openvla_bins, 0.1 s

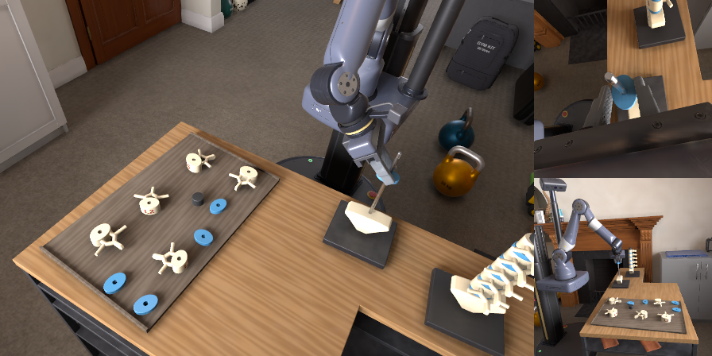R 251 -12 739, 58 69 43, -31 68 -67, 33. Base. Camera 716, 9 -68 -73

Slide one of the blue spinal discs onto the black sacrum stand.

126 139 141 128 128 128 0 128 128 128
